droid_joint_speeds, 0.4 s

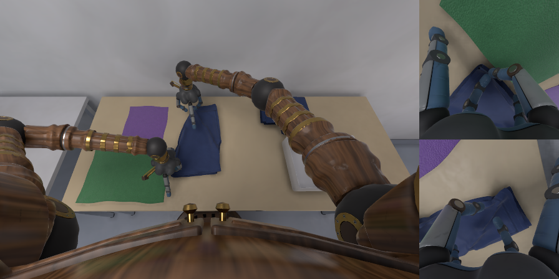R joints 2 66 -89 54 70 -77 135, 752 95 879, -1 0 -100, 17 -98 0, 35, tips 0 -28 179, 146 0 157, 0 27 179, -146 0 157. L joints 55 73 -136 128 45 -69 -1, 379 195 837, 0 0 -100, 1 100 0, 0, tips 0 11 175, 124 0 174, 0 -7 172, -115 0 177. Torso joints 480. Base. Camera 102 1 1705, 46 -2 -89, -3 -100 0

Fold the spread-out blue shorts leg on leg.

[0.00, 0.00, 0.00, 0.00, 0.00, 0.00, 0.00, 0.82, 0.000, 0.000, 0.000, 0.000, 0.000, 0.000, 0.000, 0.000, 0.000, 0.000, 0.000, 0.000, 0.01, -0.02, -0.03, -0.04, -0.02, 0.03, -0.01, 1.00, 0.000, 0.000, 0.000, 0.000, 0.000, 0.000, 0.000, 0.000, 0.000, 0.000, 0.000, 0.000, 0.000, 0.000, 0.000, 0.000]
